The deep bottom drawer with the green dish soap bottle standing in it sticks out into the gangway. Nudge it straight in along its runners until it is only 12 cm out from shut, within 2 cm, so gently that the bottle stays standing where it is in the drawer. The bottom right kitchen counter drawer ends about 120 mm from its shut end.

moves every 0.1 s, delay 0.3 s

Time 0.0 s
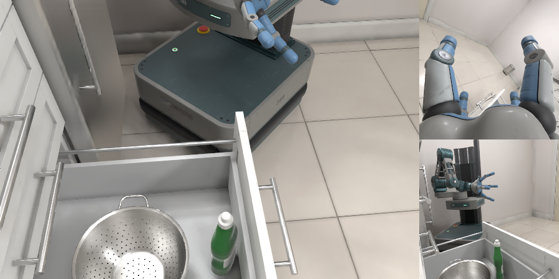C550 R546597402567507426426503433160t500407658i593500658m500593658r407500658e481535462

hold
R499502495501501501500
R498504488502502502500
R497507482504503502500e502485491
R496510479505504503500e506479496
R497511476505504504500e510482509
R497511474505506505500e509489520
R496514472507508506500
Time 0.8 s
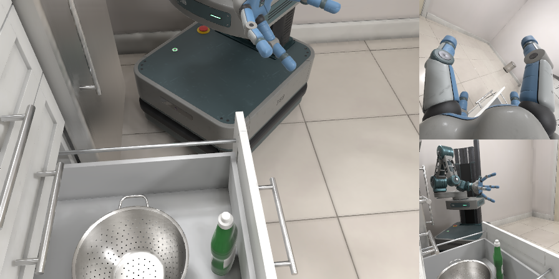C550 R545599397565511425424504435160t500407658i593500658m500593658r407500658e481531459

R498518469509510507500
R503523468510511508500
R509527470511513509500e528513500
R513529475512514510500e533513492
R516530481512515510500e535513489
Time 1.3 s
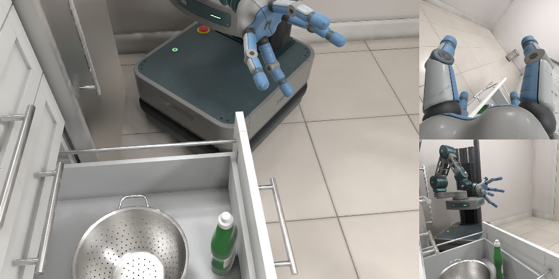C550 R545608382555526420417504444160t500407658i593500658m500593658r407500658e487529465

R517531486511515510500e537516486
R519533491511515510500e539517483
R519534495511515509500e541520481
R518536499510515509500e543521481
R516537502510515510500e544521481
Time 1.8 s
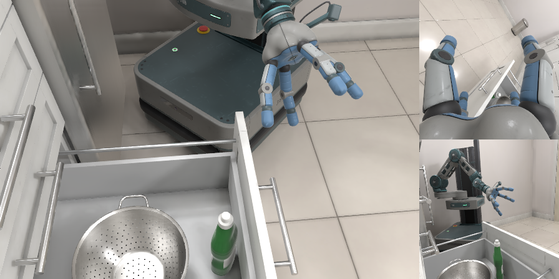C550 R552624371530549418406499465160t500407658i593500658m500593658r407500658e503536460

R514539503509515510500e545526482
R512540503509515510500e541530484
R508542502509515510500e539533483
R504542499508515509500
R499541494507513508500
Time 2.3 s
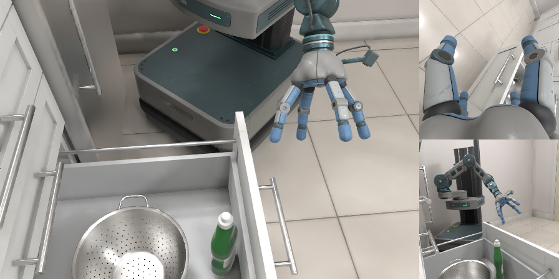C550 R559644371500566425401487489160t500407658i593500658m500593658r407500658e524546450

R495537491506511507500
R492530489505509506500
R492523489503507504500
R493516490502505502500
R496510493501503501500
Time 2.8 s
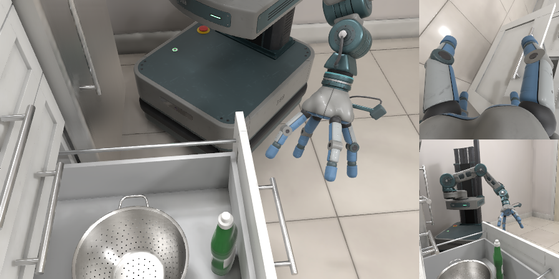C550 R558664368473573438404473510160t500407658i593500658m500593658r407500658e541564439

R498504497
hold
hold
hold
R498500500
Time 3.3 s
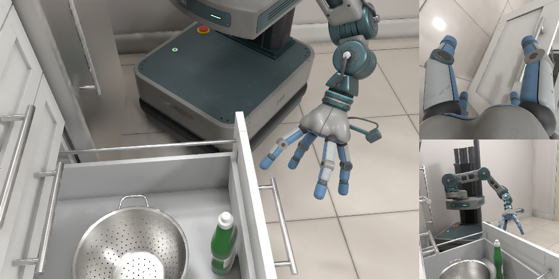C550 R556670365466574442406469516160t500407658i593500658m500593658r407500658e545572433

R495500500
R492500499
R491499499
R491499499500500501500
R490500499
R488501499
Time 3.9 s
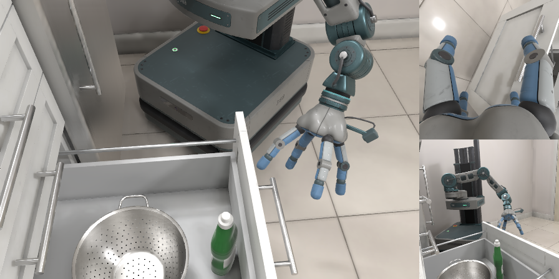C550 R554670365466574442406469516160t500407658i593500658m500593658r407500658e544571433

R485500499
R479501498
R473502496m500507497
R468502496m500510496
R466502496m500512496
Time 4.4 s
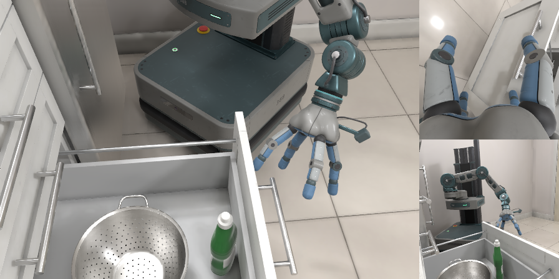C550 R549670365466573442406468516160t500407657i593500658m500588660r407500658e542570433

R464501496m500513495
R464501496m500514495
R464501496501501500500m500514494
R464501496
R464500497m500514493
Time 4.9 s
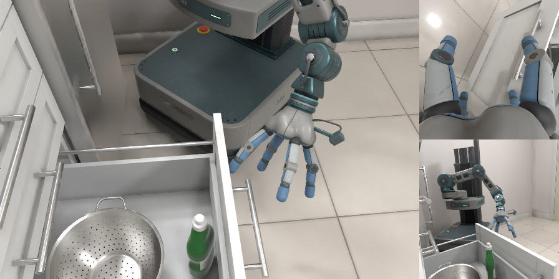C550 R535670363465573442407468516160t500407657i593500658m500588660r407500658e534567432

R463500497m500514493
R463500497
R463500497m500515493
R463500497m500515492
R463500497500501501500m500515492
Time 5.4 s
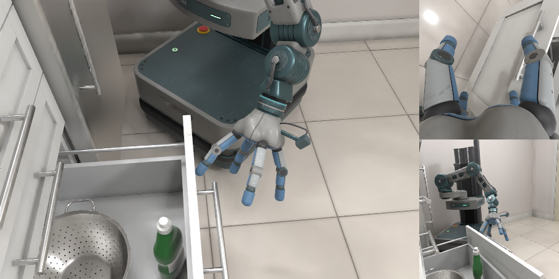C550 R519671362465574442406468515160t500407657i593500658m500590659r407500658e524564430

R463500498m500515492
R463500497m500516492
R464500498m500516493
R466499498500502501500
R470499498
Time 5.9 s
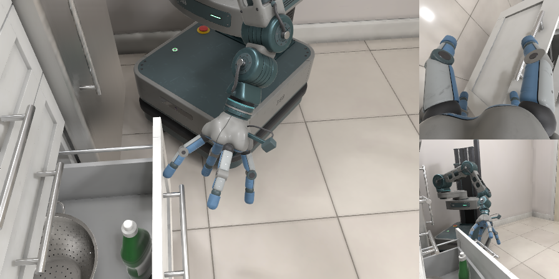C550 R502671360465574442407468515160t500407657i593500658m500592657r407500658e514562428

R473500498
R478500499m500510494
R482500499m500509495
R487500499m500508496
R490500500m500507496
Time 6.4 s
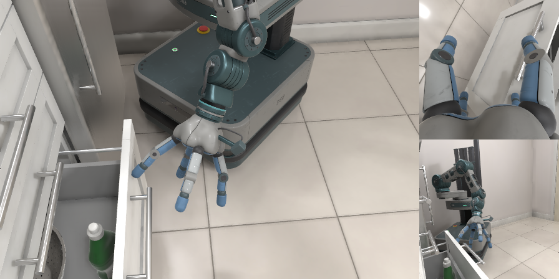C550 R487671359464573442407467516160t500407658i593500658m500598656r407500658e505561426

Rm500506497
Rm500505497
R497500500m500505498
Rm500504498
R497500500
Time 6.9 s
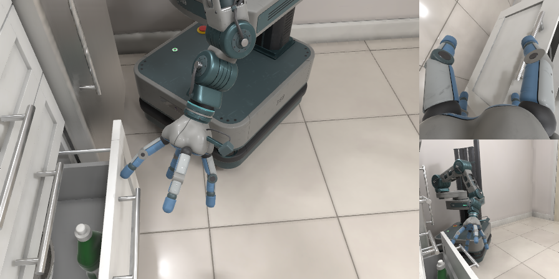C550 R483671359464573442407467516160t500407658i593500658m500597656r407500658e502561426

R501500500m500503498e499500503
R507500501e503502504
R518498502m500502499
R529495502m500497502
R537491503m500495503
R541487504501500500500
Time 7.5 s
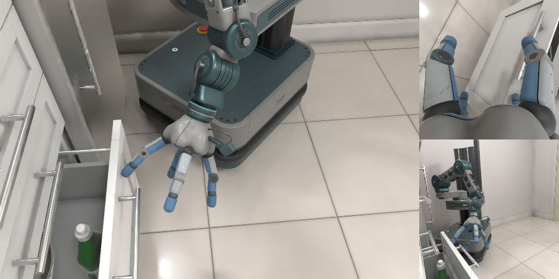C550 R484671359463573443407467517160t500407658i593500658m500599655r407500658e502561427

R539484503m500497501
R533483502
R524486502
R516489502
R508494501
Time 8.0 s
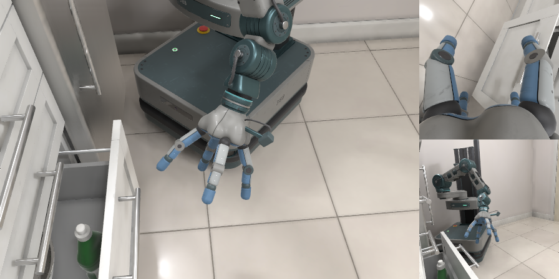C550 R503665360464574443407467517160t500407657i593500658m500594657r407500658e513558430

hold
R501500500
R500500500
hold
hold
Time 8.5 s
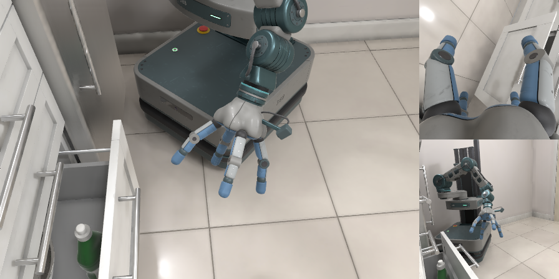C550 R509661361463574443407467517160t500407658i593500658m500594657r407500658e516556432

hold
hold
hold
hold
hold
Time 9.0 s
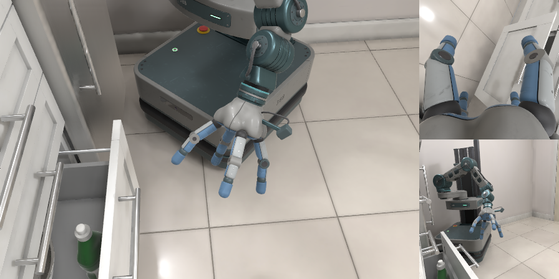C550 R509661361463574443407467517160t500407658i593500658m500594657r407500658e516556432

hold
hold
hold
hold
hold
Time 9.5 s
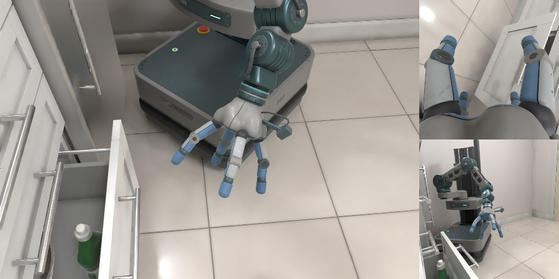C550 R509661361463574443407467517160t500407657i593500658m500594657r407500658e516556432

done
